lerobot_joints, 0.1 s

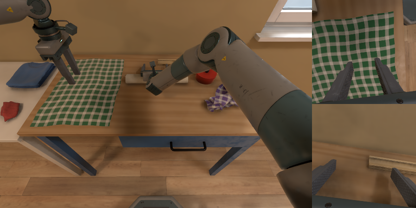R joints 92 -5 -146 72 -164 61 140, 876 4 867, 96 -1 -27, -1 -100 0, 126. L joints 111 53 -109 102 -78 86 -43, 598 339 1018, 0 0 -100, -100 0 0, 50. Torso joints 688. Base. Head 0 50. Camera 133 2 1408, 63 0 -77, 0 -100 0
{"right_j1.pos": 92.0, "right_j2.pos": -5.3, "right_j3.pos": -145.9, "right_j4.pos": 71.8, "right_j5.pos": -163.7, "right_j6.pos": 61.3, "right_j7.pos": 140.3, "right_grip.pos": 99, "left_j1.pos": 111.4, "left_j2.pos": 52.5, "left_j3.pos": -109.0, "left_j4.pos": 101.7, "left_j5.pos": -77.7, "left_j6.pos": 85.7, "left_j7.pos": -43.5, "left_grip.pos": 39, "t1.pos": 688.3, "forward.pos": 0.0, "left.pos": 0.0, "turn_left.pos": 0.0, "pan.pos": 0.0, "tilt.pos": 50.4}

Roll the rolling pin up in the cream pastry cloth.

{"right_j1.pos": 92.3, "right_j2.pos": -5.1, "right_j3.pos": -145.9, "right_j4.pos": 72.6, "right_j5.pos": -164.6, "right_j6.pos": 61.6, "right_j7.pos": 140.7, "right_grip.pos": 99, "left_j1.pos": 111.4, "left_j2.pos": 52.5, "left_j3.pos": -109.0, "left_j4.pos": 101.7, "left_j5.pos": -77.7, "left_j6.pos": 85.6, "left_j7.pos": -43.5, "left_grip.pos": 39, "t1.pos": 688.2, "forward.pos": 0.0, "left.pos": 0.0, "turn_left.pos": 0.0, "pan.pos": -0.1, "tilt.pos": 50.5}
